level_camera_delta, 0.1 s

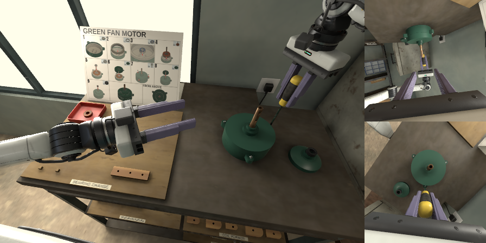R 318 351 399, 0 100 1, -39 -1 92, 29. L 7 309 297, 93 6 35, -35 0 94, 60. Base. Head 12 49. Camera 534, 0 75 66, 100 0 0

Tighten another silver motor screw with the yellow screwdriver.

R500501500500443500471 L500500500500500500500 B500500500
